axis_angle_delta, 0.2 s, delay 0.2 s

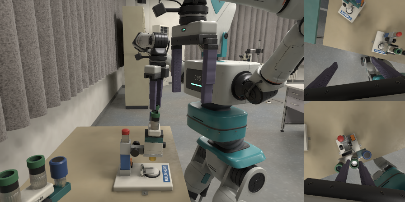R 357 9 1059, 5 -2 -100, -78 -62 -2, 33. L 400 330 1178, 0 0 -100, 0 -100 0, 128. Base. Camera 694 785 1284, -37 -90 -24, -92 38 0

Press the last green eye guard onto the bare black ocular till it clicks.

right position: 0.0 0.0 -0.9; gripper: 2.3
left position: 0.0 0.0 0.0
base: 0.0 0.0 0.0
